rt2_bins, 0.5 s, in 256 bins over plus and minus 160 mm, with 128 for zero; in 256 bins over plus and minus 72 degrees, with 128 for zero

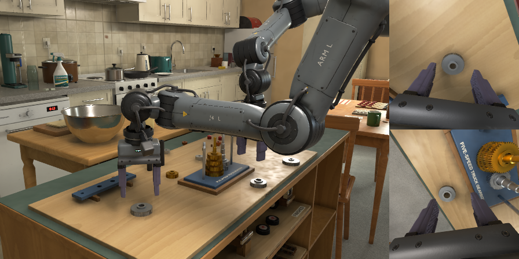R 364 -8 108, 0 0 -100, 96 -27 0, 63. L 502 309 71, 0 0 -100, 72 70 0, 68. Base. Camera -54 890 425, 55 -80 -25, -82 -57 1

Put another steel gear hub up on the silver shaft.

0 112 123 102 128 128 128 85 128 128 128 128 128 128 71 128 128 128
